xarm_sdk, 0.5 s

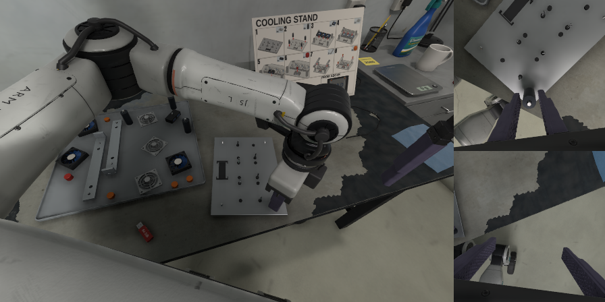R 392 -295 168, 0 0 -100, 0 -100 0, 128. L 359 -53 50, 0 0 -100, 92 -39 0, 34. Base. Head 15 52. Camera 143 19 473, 60 16 -78, 25 -97 0
right.set_servo_cartesian([392.0, -294.9, 167.7, -180.0, 0.0, 0.0])
right.set_gripper_position(850)
left.set_servo_cartesian([359.4, -52.7, 50.5, -179.9, -0.2, 66.9])
left.set_gripper_position(229)
base.move(0.0, 0.0, 0.0)
head.move(14.5, 51.6)

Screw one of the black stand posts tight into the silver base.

right.set_servo_cartesian([392.0, -294.9, 167.6, -180.0, 0.0, 0.0])
left.set_servo_cartesian([359.4, -52.6, 50.7, -179.8, -0.3, 132.6])
base.move(-0.2, 0.0, 0.0)
head.move(14.4, 51.6)
